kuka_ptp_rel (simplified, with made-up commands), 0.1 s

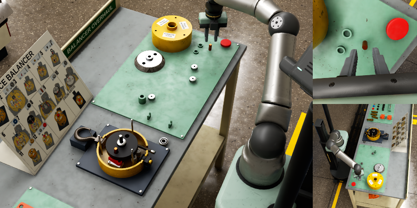R joints -97 -53 -124 74 -43 75 35, 412 -496 999, 0 0 -100, -89 -46 0, 28. Torso joints 526. Camera -28 951 2236, 29 -60 -74, -91 -42 -1

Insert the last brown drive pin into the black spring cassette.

PTP_REL {A1 -0.06, A2 -0.64, A3 -0.35, A4 0.47, A5 -0.48, A6 -0.92, A7 0.30}
